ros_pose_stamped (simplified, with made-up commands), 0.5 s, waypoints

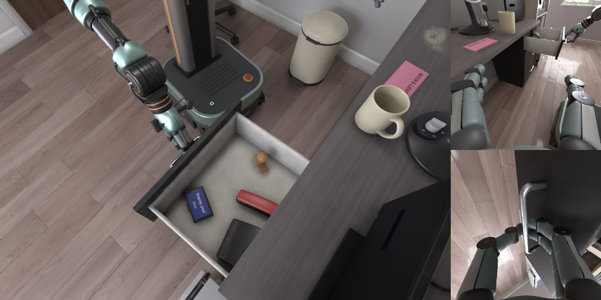R 425 -421 60, 52 -7 -85, 85 16 50, 0, tips 0 -9 144, 12 5 145, -12 8 146. L 414 269 206, 49 -82 -30, -86 -51 -1, 126, tips 0 75 145, 12 -74 147, -12 -74 147. Camera 731 -524 722, -32 27 -91, 65 76 -1
right_pose: {position: {x: 0.4253, y: -0.4208, z: 0.0600}, orientation: {x: 0.632, y: 0.726, z: 0.150, w: 0.226}}
right_gripper: {position: 0.0000}
right_thumb: {thumb_x: 0.0000, thumb_y: -0.0085, thumb_z: 0.1437}
right_index: {index_x: 0.0115, index_y: 0.0048, index_z: 0.1452}
right_middle: {middle_x: -0.0115, middle_y: 0.0080, middle_z: 0.1459}
left_pose: {position: {x: 0.4139, y: 0.2693, z: 0.2057}, orientation: {x: 0.697, y: -0.403, z: 0.518, w: 0.289}}
left_gripper: {position: 0.1261}
left_thumb: {thumb_x: 0.0000, thumb_y: 0.0752, thumb_z: 0.1454}
left_index: {index_x: 0.0115, index_y: -0.0741, index_z: 0.1465}
left_middle: {middle_x: -0.0115, middle_y: -0.0741, middle_z: 0.1465}

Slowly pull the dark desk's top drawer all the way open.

right_pose: {position: {x: 0.4124, y: -0.4223, z: 0.0611}, orientation: {x: 0.633, y: 0.725, z: 0.150, w: 0.226}}
right_thumb: {thumb_x: 0.0000, thumb_y: 0.0159, thumb_z: 0.1284}
right_index: {index_x: 0.0115, index_y: -0.0111, index_z: 0.1370}
right_middle: {middle_x: -0.0115, middle_y: -0.0131, middle_z: 0.1350}
left_pose: {position: {x: 0.4139, y: 0.2698, z: 0.2056}, orientation: {x: 0.697, y: -0.403, z: 0.518, w: 0.289}}
